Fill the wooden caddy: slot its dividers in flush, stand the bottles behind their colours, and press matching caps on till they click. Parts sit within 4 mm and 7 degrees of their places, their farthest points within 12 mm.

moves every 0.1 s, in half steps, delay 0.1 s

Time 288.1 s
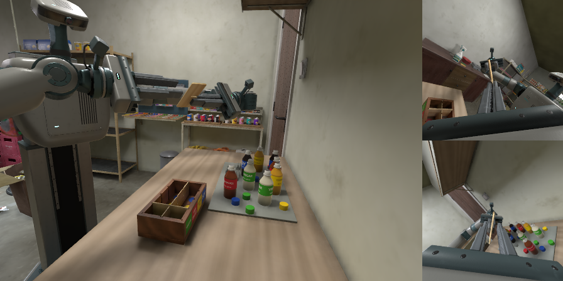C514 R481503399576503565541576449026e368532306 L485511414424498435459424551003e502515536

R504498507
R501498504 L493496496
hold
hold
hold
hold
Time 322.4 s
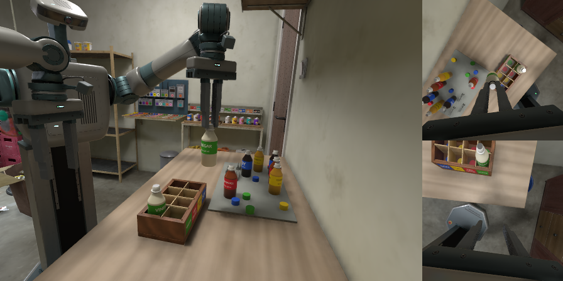C514 R412557371500600500478500402060e362486303 L498528391500600501415501447019e491455474

L407504405e462500401
L419520416e468510412
L443532442e481518435
L468536470e492520461
L486528489e501516483
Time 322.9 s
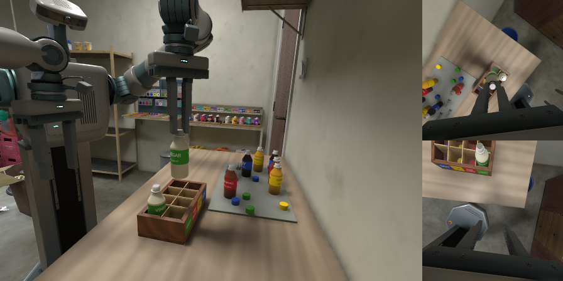C514 R412557371500600500478500402060e362486303 L483530375500600501415501447019e485455460

L496520499
L499510502
hold
hold
hold
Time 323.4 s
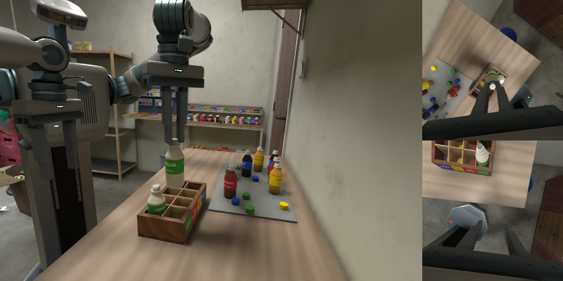C514 R412557371500600500478500402060e361486303 L481535373500600500415500447019e485457458

hold
hold
L499498504
L502498506
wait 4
L499514502
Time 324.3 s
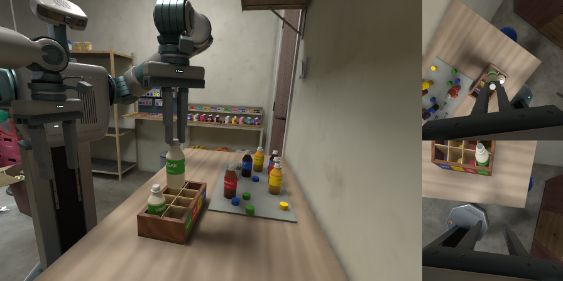C514 R412557371500600500478500402060e361486303 L481535373500600500415500447019e485457458

L499536502
L499568502
L499590502
L499594502
L499586504
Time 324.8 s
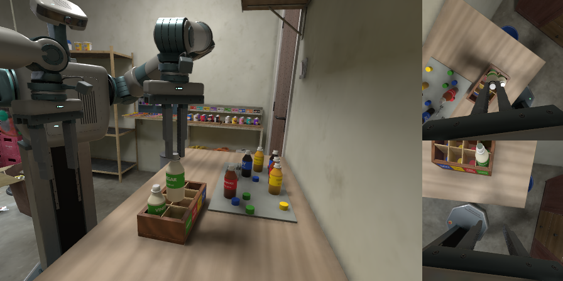C514 R412557371500600500478500402060e361486303 L481548373500600500415500447019e488463456

L499580502498498501500
L499576502e511538486
L499570504
L499556502500500500500
L499540502
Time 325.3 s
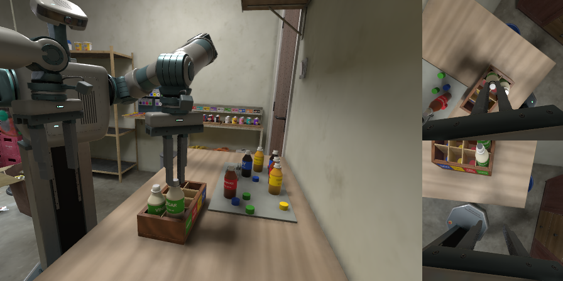C514 R412557371500600500478500402060e361486303 L481563373500600500416500446019e490469455

L499526502500500500516
hold
L499506502
hold
hold
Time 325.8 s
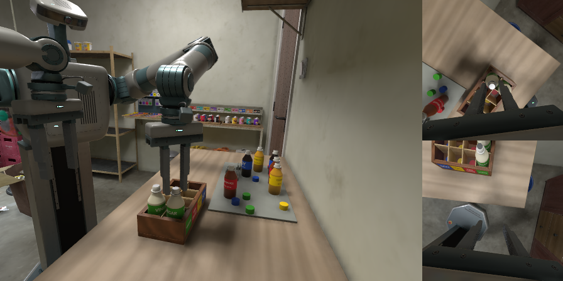C514 R412556371500600500478500402060e361486303 L481567373500600500416500446035e491472454

hold
hold
L499484502
L502466506
L515444523
L534434544
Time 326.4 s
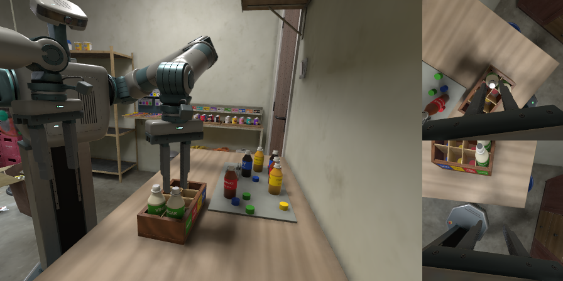C514 R412557371500600500478500402060e361486303 L482564374500600500416500446035e491470455

L557446573
L574466595
L586484608
L590492613e534504607
L592494614e529506606
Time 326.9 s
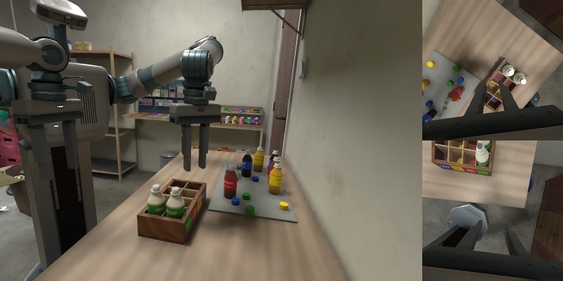C514 R412557371500600500478500402060e361486303 L497557391500600500416500446035e497467474

L590494613e524508603
L590494613e522512602
L590496613e518516601
L584508607
L574522595
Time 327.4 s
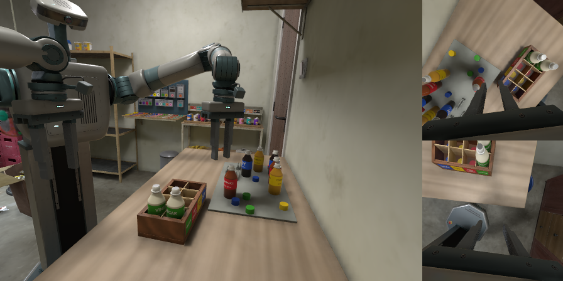C514 R412556371500600500478500402060e361486303 L513556411500600499416499446035e501468492

L551534566
L530538539
L513530517
L504520505
L499510502
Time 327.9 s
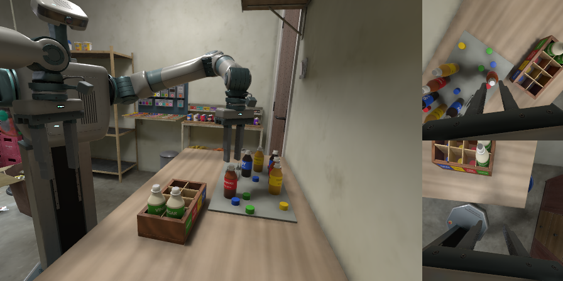C514 R412556371500600500478500402060e361486303 L522563422500600500416499446035e503474503

hold
hold
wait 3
L498498499
hold
L495498497
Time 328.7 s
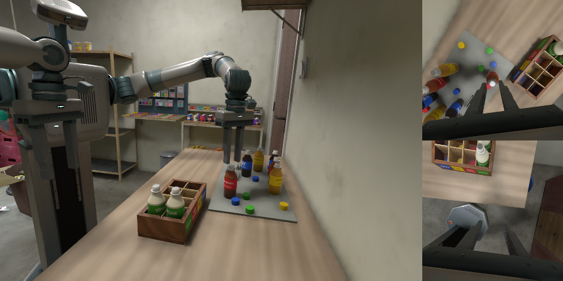C514 R412556371500600500478500402060e361486303 L522563422500600500416500446035e503474503

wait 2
L498498501
hold
L499500502
L499508502
L501518502
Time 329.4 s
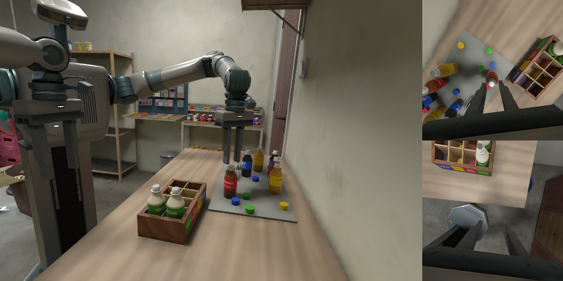C514 R412556371500600500478500402060e361486303 L522564422500600500416500446035e503474502

L501524502
L501524502
L499518502
hold
hold
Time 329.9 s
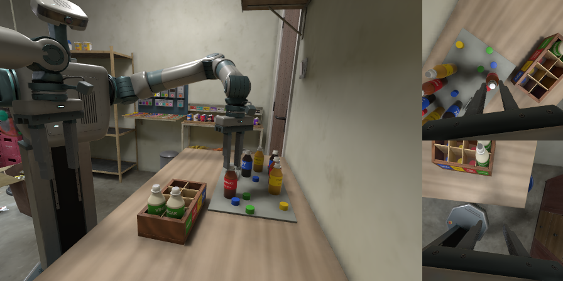C514 R412556371500600500478500402060e361486303 L522568422500600500416500446035e504477502

L498498501500500500465
hold
hold
hold
L498496501
L498484501
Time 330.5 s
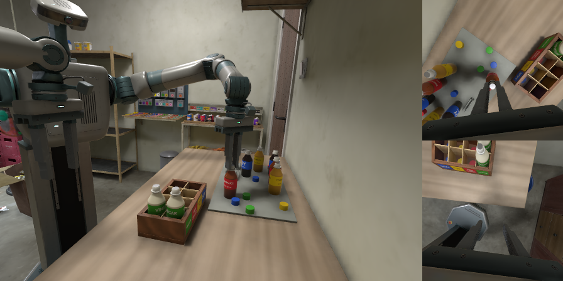C514 R412556371500600500478500402060e361486303 L522568422500600500416500446019e504477502

L496468501
L491438497e489468499
L480414489e485456492
L457404473e481448478
L431412456e479446464
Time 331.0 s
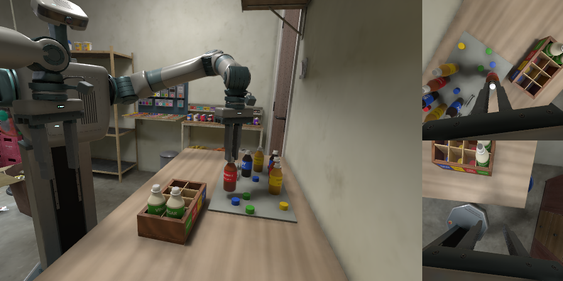C514 R412556371500600500478500402060e361486303 L520557420500600500416500446019e502470502

L410424443
L400432436
L395436433
L393438434
L393438434
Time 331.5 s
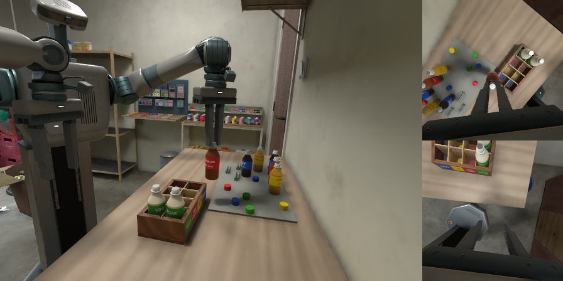C514 R412556371500600500478500402060e362486303 L501543408500600500416500446019e497460492

L393438436
L393438436e462454428
L395442435e457454427
L400458438
L408478444
